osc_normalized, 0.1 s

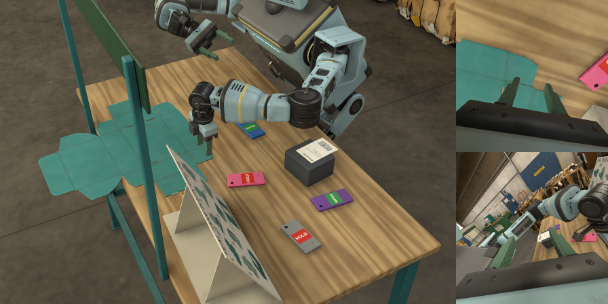R 417 95 327, -24 97 -9, 90 19 -39, 68. L 567 204 60, 0 -7 -100, 4 100 -7, 50. Base. Camera 1189 1409 1172, -39 -66 -64, -85 53 -3

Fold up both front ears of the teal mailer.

[0.026, -0.067, -0.109, -0.068, -0.276, 0.094, -0.16, 0.000, 0.000, 0.000, 0.000, 0.000, 0.000, 0.09, 0.000, 0.000, 0.000]
